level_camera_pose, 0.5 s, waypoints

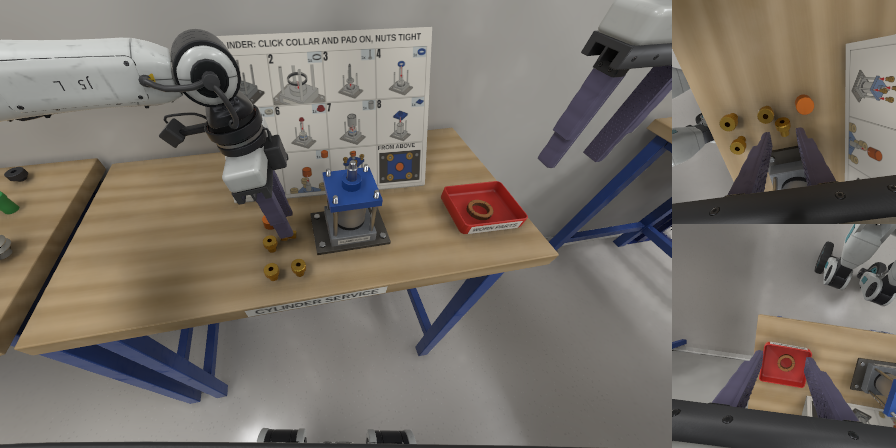R 326 225 313, 0 100 0, -98 0 -18, 62. L -92 372 316, 18 98 2, -12 0 99, 37. Base. Head 0 50. Camera 424, 0 77 64, 100 0 0
R581556328500600500402500482062 L477593329518598502488500599037 B500500500 E500500

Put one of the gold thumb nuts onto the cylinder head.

L477601329519598503485500599037
